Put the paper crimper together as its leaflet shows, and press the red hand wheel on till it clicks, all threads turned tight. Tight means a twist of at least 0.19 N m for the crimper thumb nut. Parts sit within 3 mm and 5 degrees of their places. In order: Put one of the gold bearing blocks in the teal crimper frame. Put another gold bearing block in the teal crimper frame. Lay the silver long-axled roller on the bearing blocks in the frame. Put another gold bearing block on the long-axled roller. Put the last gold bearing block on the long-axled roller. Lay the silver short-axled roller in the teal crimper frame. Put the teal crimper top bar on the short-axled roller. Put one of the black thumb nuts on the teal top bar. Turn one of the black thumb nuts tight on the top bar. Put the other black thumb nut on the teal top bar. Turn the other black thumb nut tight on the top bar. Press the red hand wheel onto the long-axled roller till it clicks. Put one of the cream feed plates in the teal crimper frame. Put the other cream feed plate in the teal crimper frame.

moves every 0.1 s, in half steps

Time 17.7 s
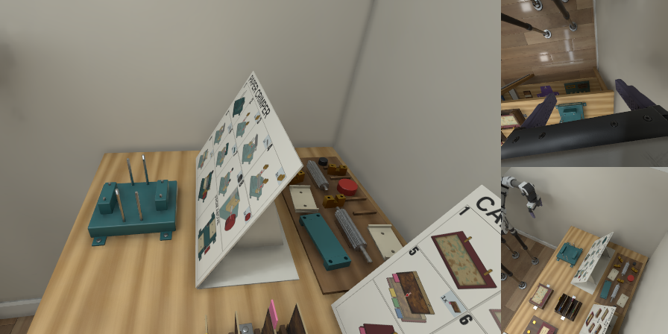C535 R362553390500600500472500596110e278529390

hold
R500494500
R500482500e500482500
R500466500e500464500
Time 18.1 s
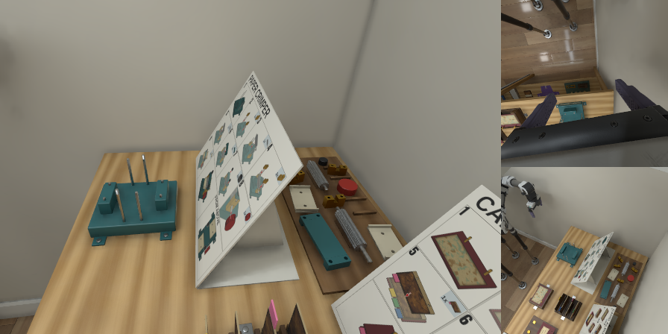C535 R362551390500600500472500596110e278528390

R500450500e500452500
R500446500e502452500
R500452500e502456500
R500458500e500458500
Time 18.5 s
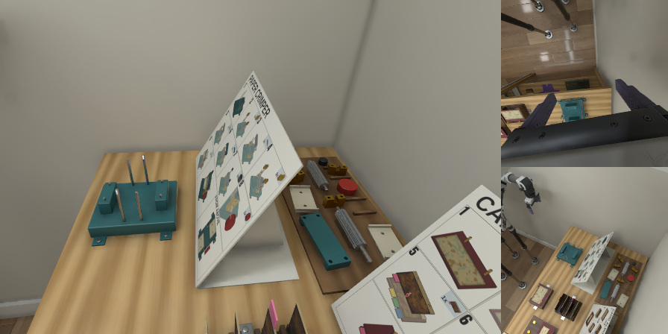C535 R362541390500600500472500596110e278518390

R500460500e500458500
R500462500e498460500
R500474500e496468500
hold
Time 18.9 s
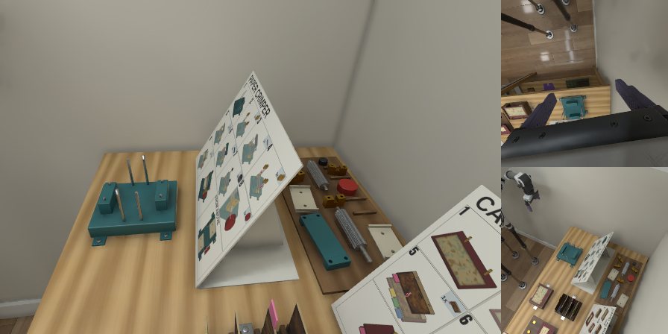C535 R362534390500600500472500596110e278511390

hold
hold
hold
hold
B502499500
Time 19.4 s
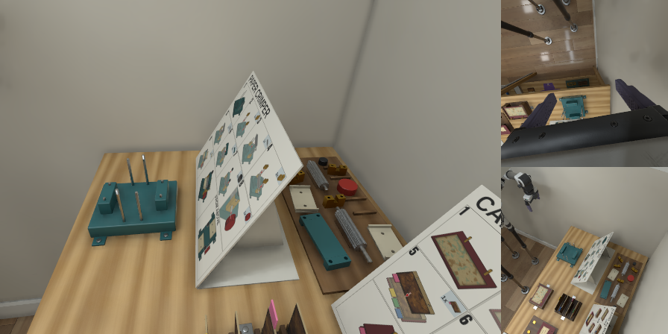C535 R362534390500600500472500596110e278510390

B508495500
B518488500
B529481500
B539475500
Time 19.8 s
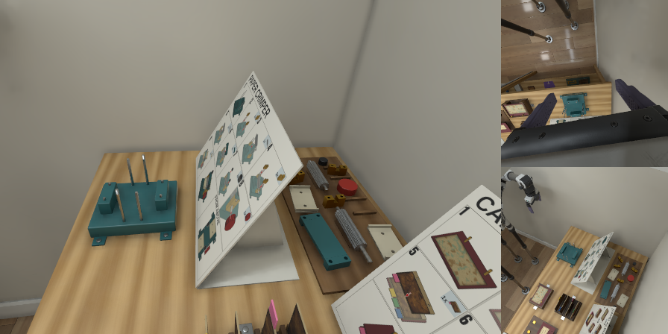C535 R369534388500600500472500596110e285510388

B547470499
B553466499
B556463499
B558462500
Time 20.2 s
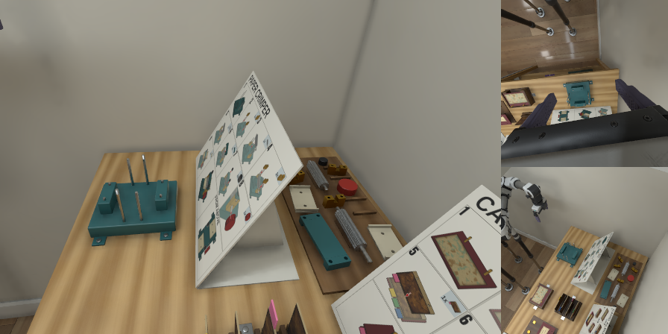C535 R393534380500600500472500596110e309510381

B557463500
B555465500
B551468499
B545471499
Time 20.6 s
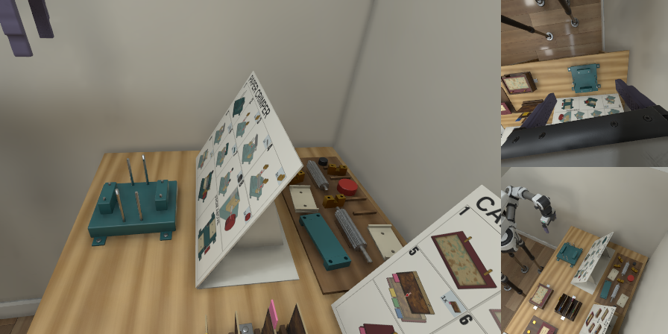C535 R419534372500600500472500596110e335510373

B537476500
B527482500
B517489500
hold
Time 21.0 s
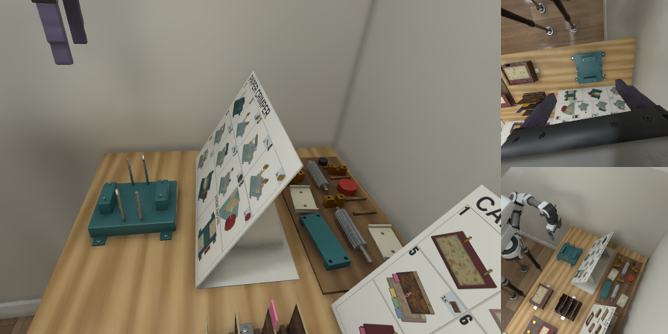C535 R434534368500600500472500596110e349510369

hold
hold
hold
hold
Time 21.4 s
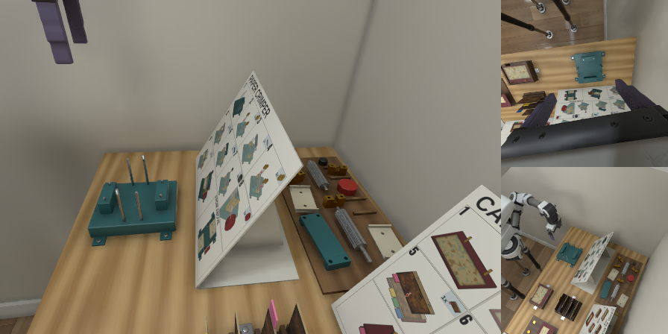C535 R433534368500600500472500596110e349510369

hold
hold
R504500500500496500500
R524502502500482500500e510464494
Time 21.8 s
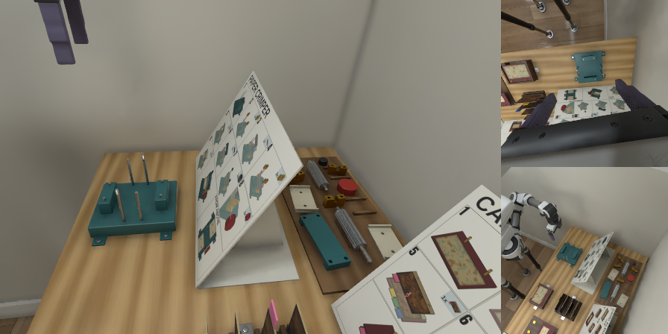C535 R434534368500600500470500595110e350510369

R552504507500462500500e530440499
R584506513500436500500e560430511
R608508518500416500500e589448532
R622510520500406500500e611474546
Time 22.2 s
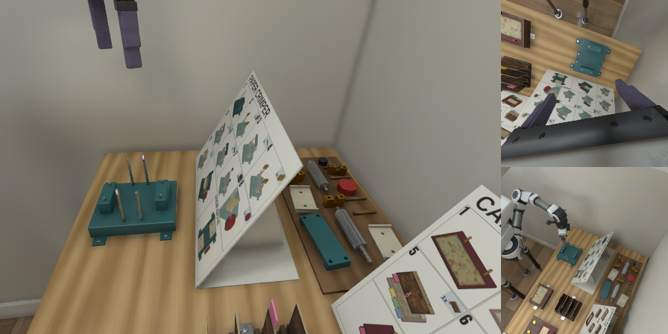C535 R452536371499600500429499571110e361498371

R626512518500404500500e623498552
R628512518500402498500e625502544
R628512518502400498500e623502532
R630512518502400500500e622488516
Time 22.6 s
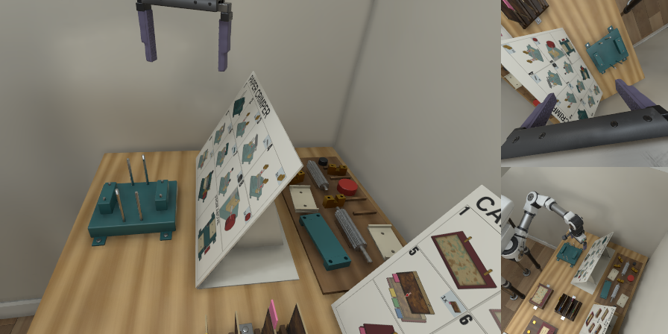C535 R477538375499600500400499509110e386497380

R630512518500402500500e622484504
R628510518502402500500e622500502
R628512518502402498500e622508496
R630512518502402498500
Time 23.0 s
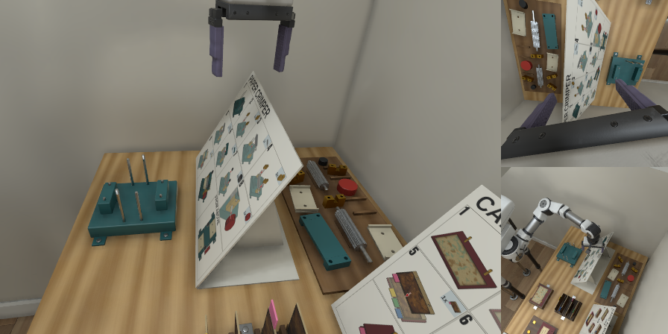C535 R503540379499600500418499443110e412496381

R630512520502402500500
R628512518502402500500
R626514518502402500500
R622512518502404498500
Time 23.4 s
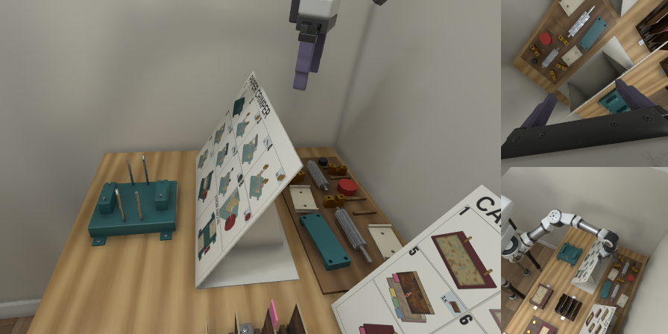C535 R529542383499600499473499404110e438497373

R614512516502412498500
R590510512504432500500
R562508509502454500500
R530504505502476500500
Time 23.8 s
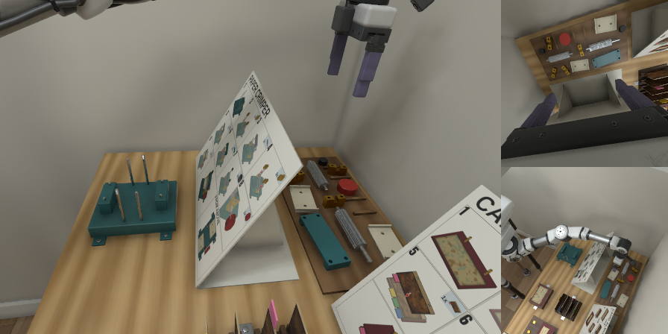C535 R545543385499600499516499401110e460502361

R510502502
hold
hold
B500502500
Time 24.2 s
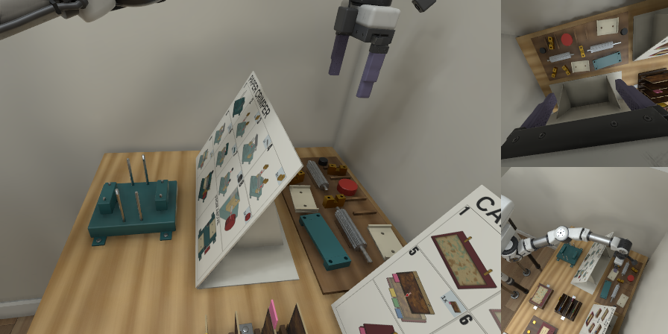C535 R546543385499600500518500402110e462503359

B502509500
R500500502 B504518500
B506526500
B507533500
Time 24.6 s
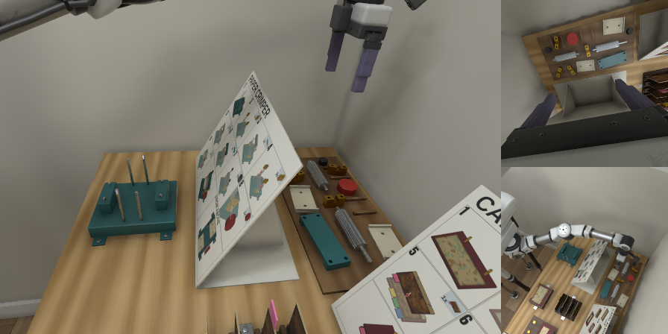C535 R545543394500600500518500402110e461503366

B508537500
B508538500
B507536500
B506532499
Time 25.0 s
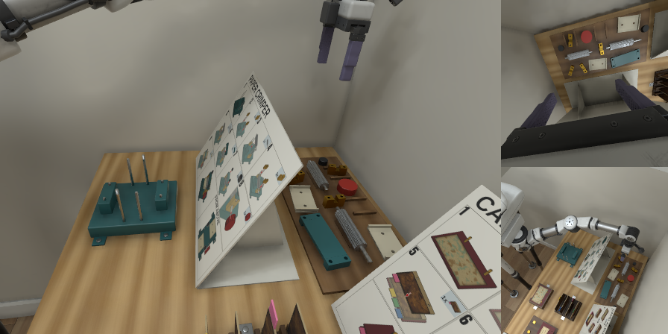C535 R544543409500600500518500402110e460503381

B505525499
B504516500
hold
hold
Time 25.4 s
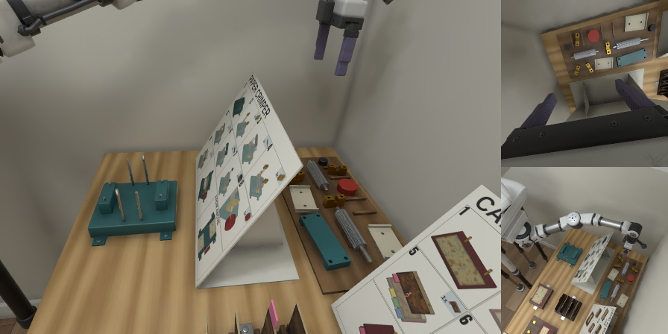C535 R544544415500600500517500402110e460503389

hold
hold
hold
hold
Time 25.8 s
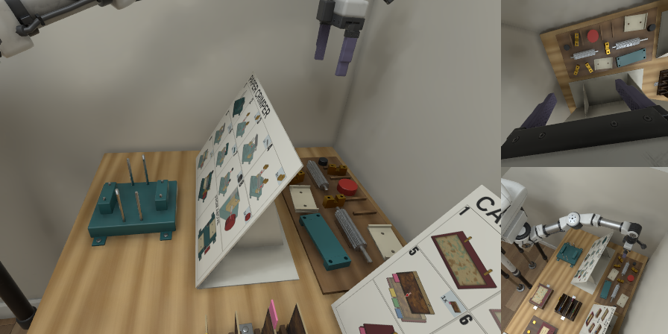C535 R544543415500600500517500402110e460503388

hold
hold
R500502500
R502510500500494500500
R506528500502484500500e498500500
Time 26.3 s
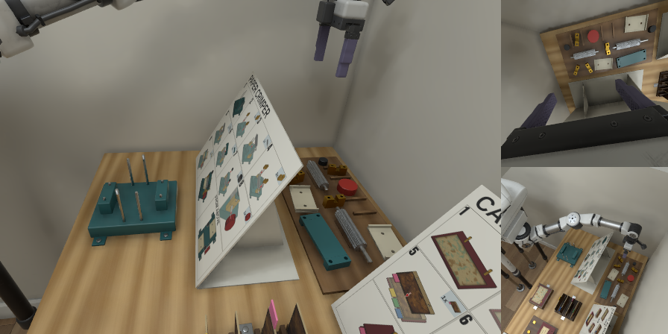C535 R544545414500600500520500402110e460503389

R508548502502474498500e496498504
R506566504502464498500e494500508
R502584510500454498500e492502508
R494598514500444500500e492504508
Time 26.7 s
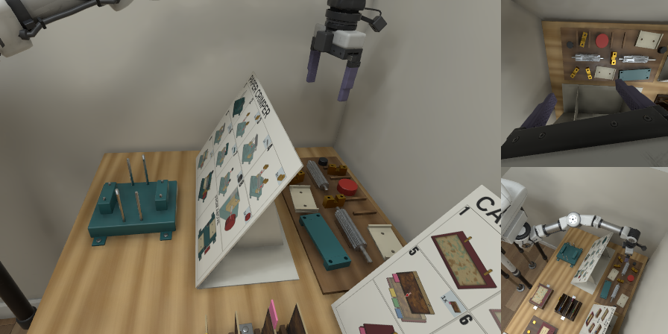C535 R545559416500600501546501411110e459503389

R482604522500438500500e490500510
R472604528500436500500e486498512
R463598531498438500500e488500512
R461584531498444500500e490498508
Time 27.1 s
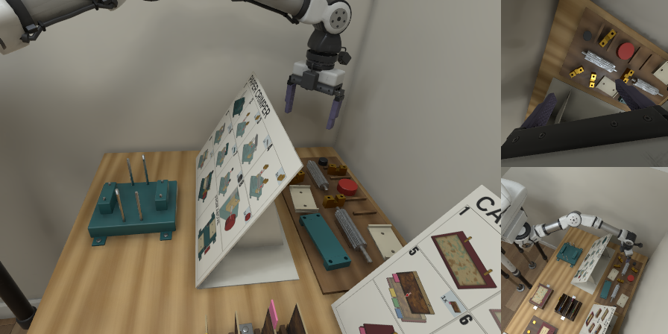C535 R539580422500600500580500440110e457504392

R466566529500452500500e490498506
R474544522502466500500e492498506
R484524512500482500500e494498504
R494508506500494500500
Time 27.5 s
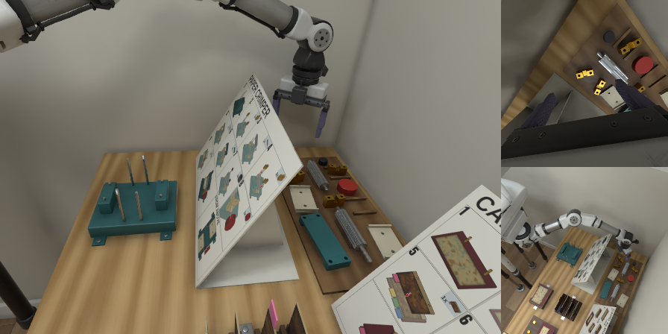C535 R535588426500600500591500458110e455504393

hold
hold
R500522498500500500485
R500548498500500500463e498534514
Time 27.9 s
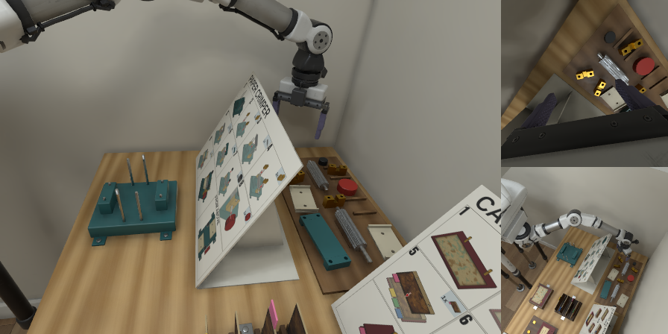C535 R535591425500600500591500459108e455504393

R500572496e496554522
R502576498500498500462e496560522
R502566498e498556518
R502550500e496544512
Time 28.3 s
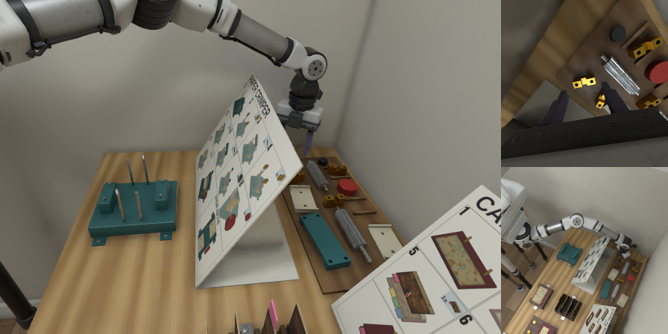C535 R535605425499600500591500459062e455516397

R500526500e496528510
R502508500e498508502
hold
R500500500
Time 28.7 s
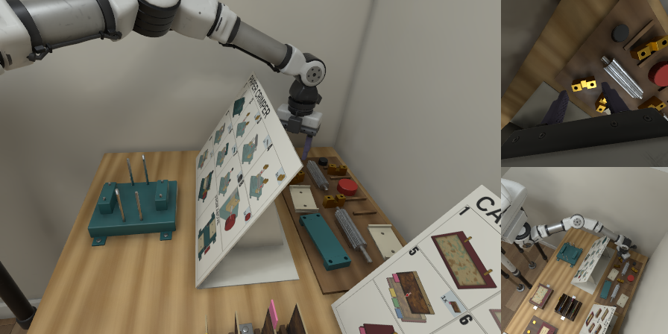C535 R535607425500600500591500460062e455519398

R500502500
R500516500
R500538500
R498546500
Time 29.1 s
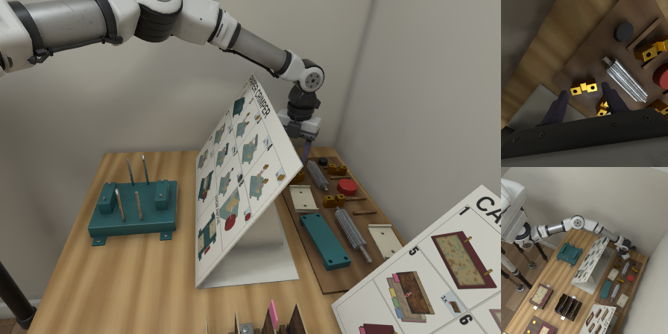C535 R535612425500600500591500460062e455521398

R498532502
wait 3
R500500500500500500476
hold
hold
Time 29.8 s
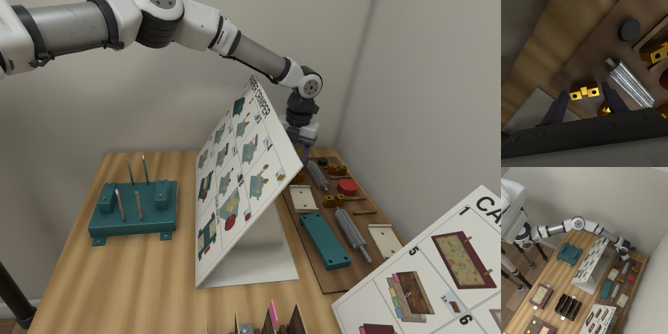C535 R535615425500600500591500459062e456524398

hold
hold
hold
hold
hold
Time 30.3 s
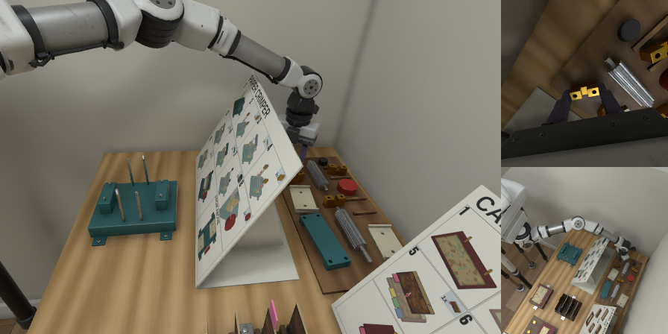C535 R535615425500600500591500459050e456524398

R500474500e488494508
R500442500e480480512
R502404502
R500382500
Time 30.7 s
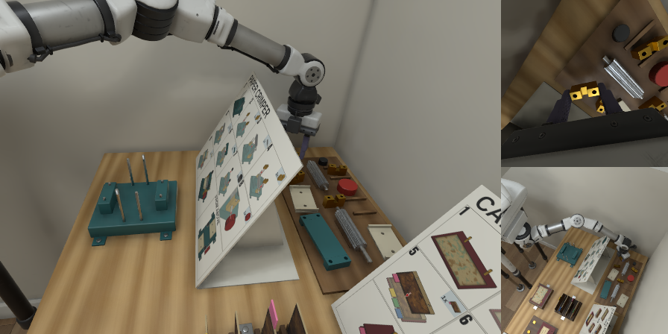C535 R535605426500600500591500459050e453519399

R502368500e478442500
R500366500e478446498
R492366500500496500500
R482368494500494500500e470440498
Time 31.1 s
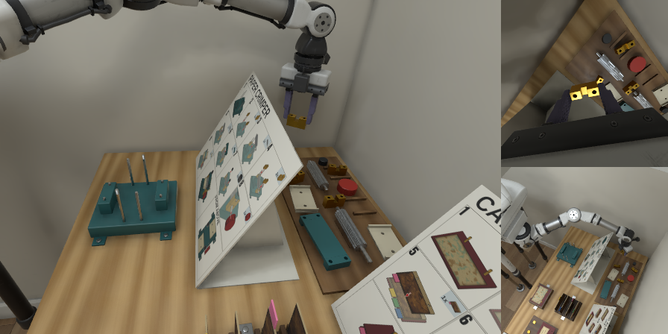C535 R534578425500600500592500460050e449507399

R466372487500492500500e454448509
R450378483498488500500e438460521
R432390477498484500500e419474531
R416404471500482500500e407486536
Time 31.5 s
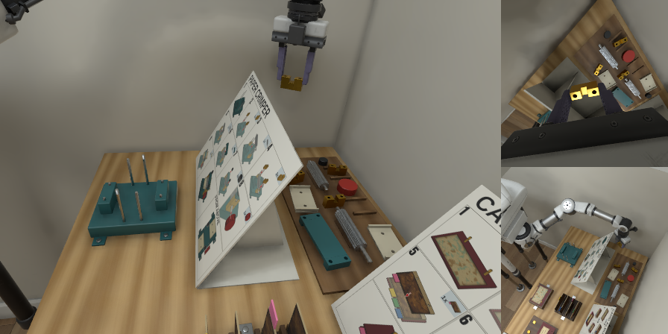C535 R525553422501600500595499468050e436498403

R399428464500482500500e393496540
R385450462500480500500e383492534
R377484458498480502500e377510532
R377508456498482502500e378518524
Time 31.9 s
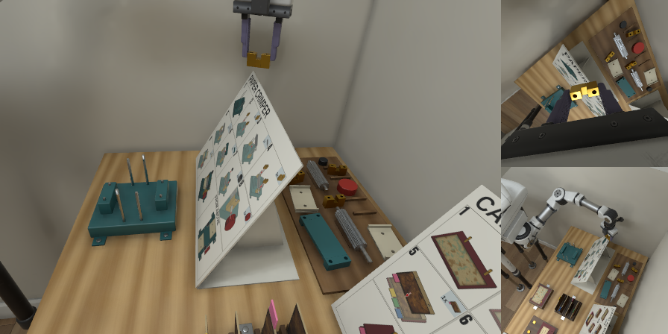C535 R502542414501600501598499481050e413497410

R379534456498482502500e380520516
R385550458498482500500
R391566458498482500500
R395578460498482500500
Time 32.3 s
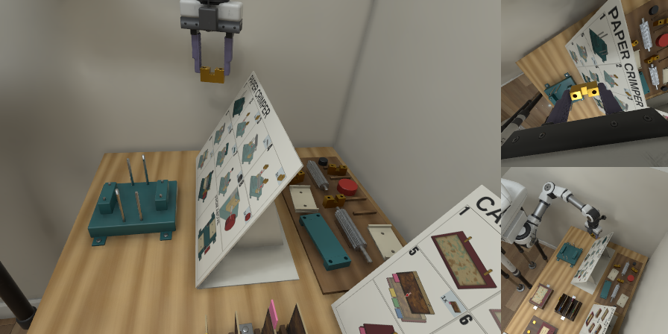C535 R479552406501600501600499493050e388500411

R399582462498482500500
R399582462498482500500
R399580460498482500500
R401580460498482500500
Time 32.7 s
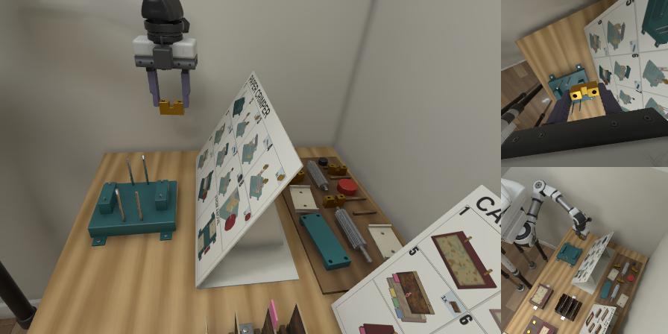C535 R458569398501600501600499506050e368506408

R405578464498482500500e411532467
R413572469498484502500e419534467
R440562477500490502500
R468548487500494500500
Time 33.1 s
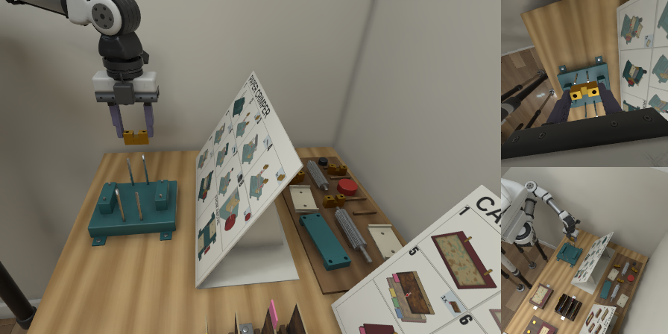C535 R441584392500600500599500517050e352512402

R490528496500498500500
hold
hold
hold
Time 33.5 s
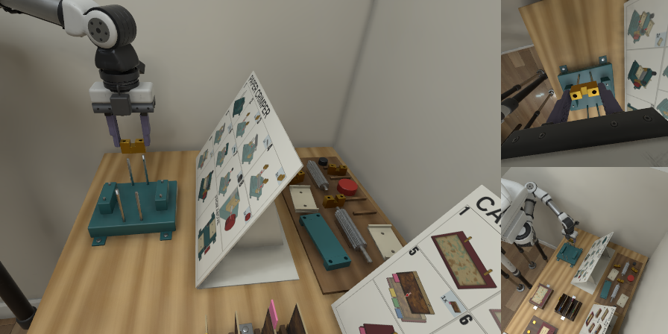C535 R439587391500600500598500518050e351514401

R500500498
R500504498
R500508498
R502510498
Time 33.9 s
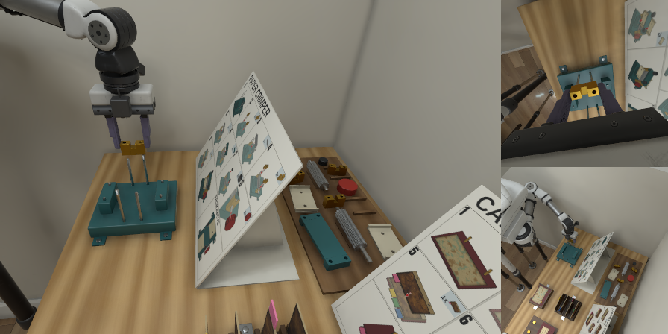C535 R439589391500600500598500518050e351514402

R502510500
R500510500
R500510500
R500510500
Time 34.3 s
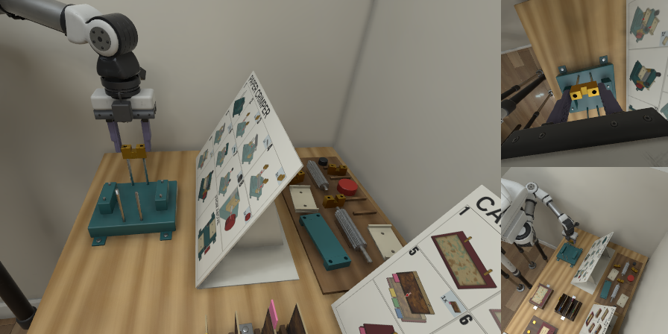C535 R440591391500600500598500518050e351515402

R500510500
R500510500
R500506500
R500502500
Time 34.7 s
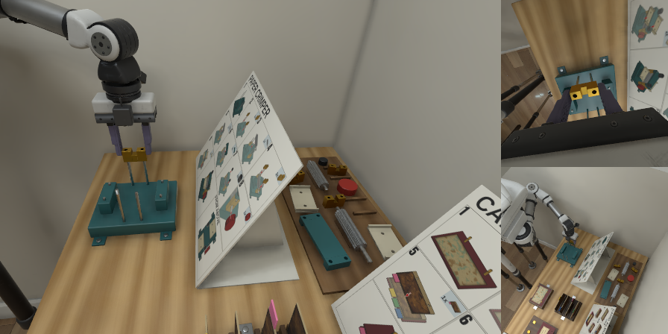C535 R440593391500600500598500518050e352516403

hold
hold
R500518500
R500540498
R500556500
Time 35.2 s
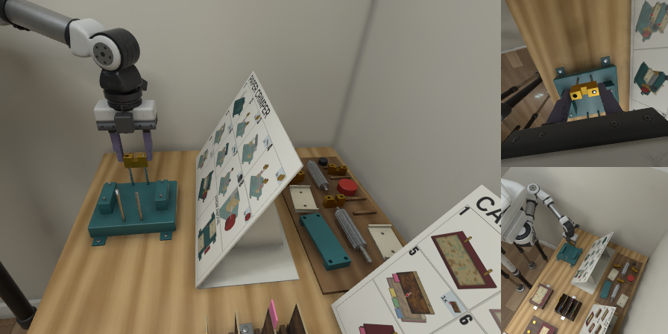C535 R440598391500600500598500518050e352518403

R500560500
R500556500
R500544500
R500530502
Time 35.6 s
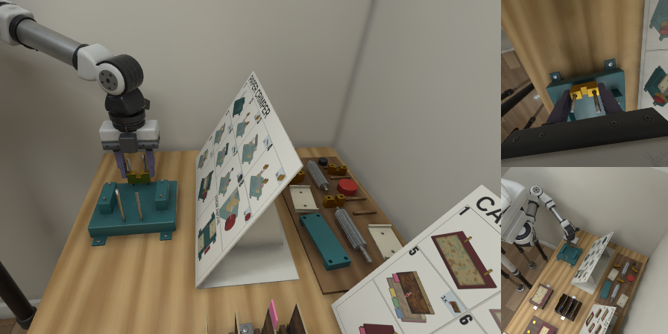C535 R440609391500600500598500518050e354524405

R500518502500500500511
R500508500
hold
hold
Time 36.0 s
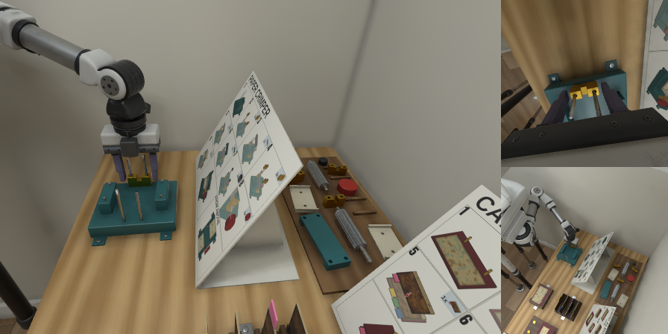C535 R440611391500600500598500518061e355525406

hold
hold
R500472502
R500442502
R502406502e488452486
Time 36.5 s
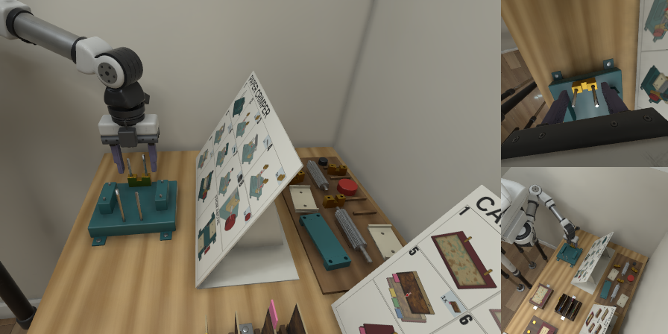C535 R440603391500600500598500518061e354522405

R508384502e492442484
R528376504500496500500e514440494
R550382507500494500500
R578396509498492502500
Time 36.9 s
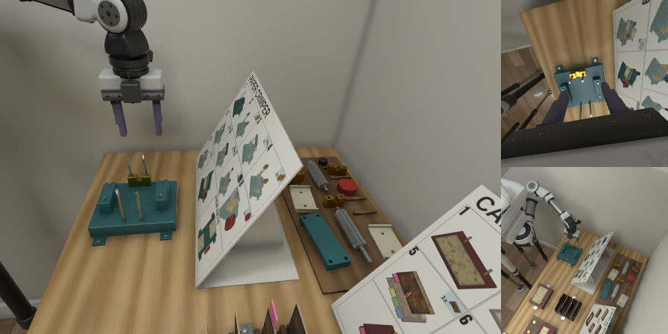C535 R447578392500600501598499520061e356510404

R598412512498492502500
R614426512500490500500
R620436512500488500500e620474530
R624440512500488500500e623504532
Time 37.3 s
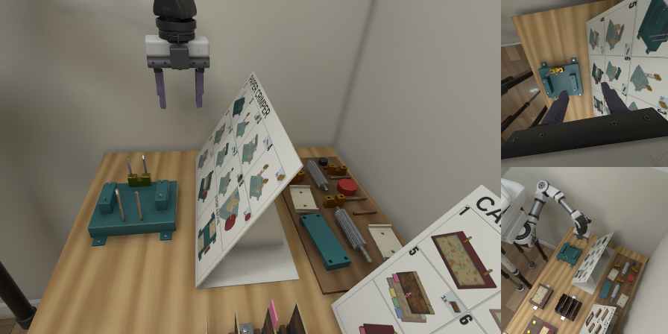C535 R470563395500600500596500528061e378502410

R624442514500488500500e624508524
R622444514500488500500
R622442514500488500500
R624448516502488498500
